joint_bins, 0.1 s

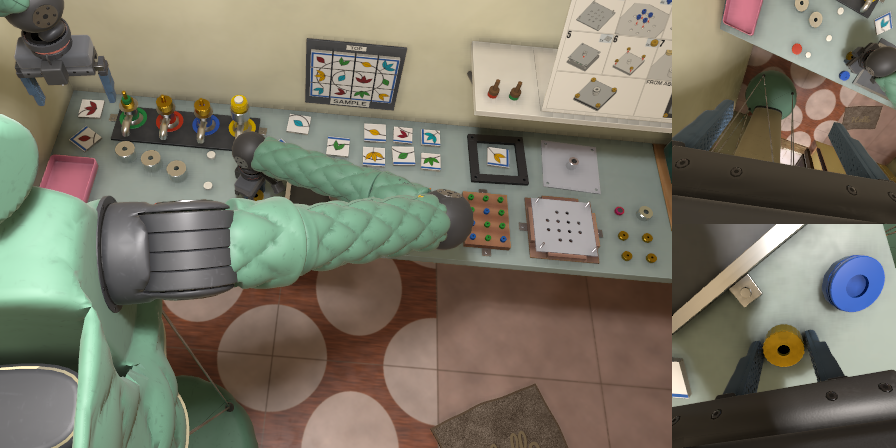R joints 29 59 -66 114 50 -74 -4, 538 -324 816, 0 0 -100, -85 52 0, 48. L joints 164 -2 -140 135 -17 33 -126, 443 -37 1347, 0 0 -100, 0 -100 0, 110. Torso joints 897. Camera -303 -366 2200, 47 -10 -88, -11 -99 6

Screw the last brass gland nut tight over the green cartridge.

128 128 128 128 128 128 128 82 128 128 128 128 128 128 128 255 128
